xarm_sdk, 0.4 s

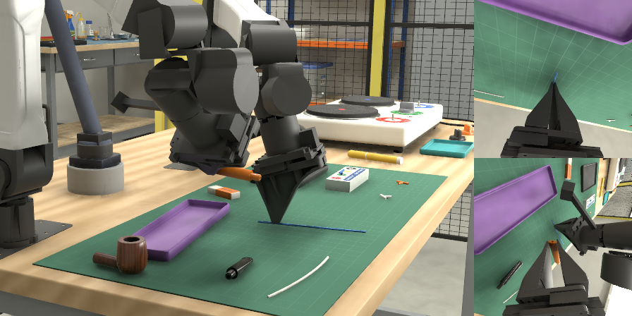R 317 -204 113, 15 73 -66, 6 66 75, 15. L 372 -90 18, 31 2 -95, -12 99 -1, 2. Camera 713 -1070 322, -37 91 -21, 92 38 1
right.set_servo_cartesian([317.4, -203.8, 113.4, 131.6, 3.2, 170.9])
right.set_gripper_position(170)
left.set_servo_cartesian([371.9, -90.4, 18.1, -179.2, 18.1, -172.9])
left.set_gripper_position(18)

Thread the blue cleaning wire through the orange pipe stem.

right.set_servo_cartesian([319.6, -202.2, 114.2, 131.6, 3.3, 170.4])
right.set_gripper_position(145)
left.set_servo_cartesian([320.3, -80.9, 64.0, -165.1, 18.7, -172.0])
left.set_gripper_position(0)
